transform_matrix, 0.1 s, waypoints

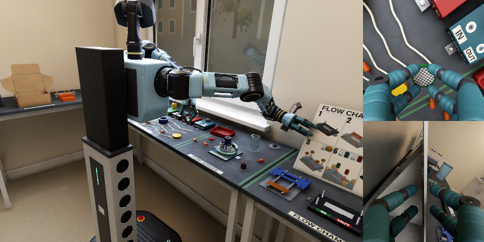R 503 -619 155, -23 -96 -15, -85 13 50, 18, tips 19 -17 131, 19 17 131, -19 18 131, -19 -17 131. L 403 -12 85, 0 0 -100, 72 -70 0, 10, tips 19 13 130, 19 -13 130, -19 -12 130, -19 13 130. Base. Camera -519 -757 505, 71 61 -35, 66 -75 3
right matrix: 0.465 -0.854 -0.232 0.503 -0.247 0.126 -0.961 -0.619 0.850 0.504 -0.152 0.155; gripper: 0.018; thumb: 0.019 -0.017 0.131; index: 0.019 0.017 0.131; middle: -0.019 0.018 0.131; ring: -0.019 -0.017 0.131
left matrix: 0.697 0.717 0.001 0.403 0.717 -0.697 0.002 -0.012 0.003 -0.001 -1.000 0.085; gripper: 0.010; thumb: 0.019 0.013 0.130; index: 0.019 -0.013 0.130; middle: -0.019 -0.012 0.130; ring: -0.019 0.013 0.130
base: 0.000 0.000 0.000

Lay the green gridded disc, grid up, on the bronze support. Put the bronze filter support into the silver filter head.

right matrix: 0.465 -0.855 -0.229 0.498 -0.245 0.125 -0.962 -0.639 0.851 0.504 -0.151 0.152; gripper: 0.009; thumb: 0.019 -0.012 0.129; index: 0.019 0.008 0.127; middle: -0.019 0.009 0.127; ring: -0.019 -0.008 0.127
left matrix: 0.700 0.714 0.003 0.403 0.714 -0.700 0.001 -0.011 0.003 0.002 -1.000 0.085; gripper: 0.000; thumb: 0.018 0.008 0.128; index: 0.019 -0.004 0.126; middle: -0.019 -0.003 0.126; ring: -0.019 0.004 0.126
